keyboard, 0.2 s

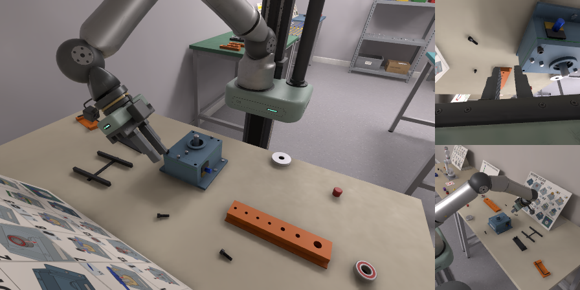R -120 310 393, 56 81 -16, 25 2 97, 20. Base. Camera 421, 2 59 81, 100 -4 0

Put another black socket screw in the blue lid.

> d2 f15 s43 i1 q10 j2
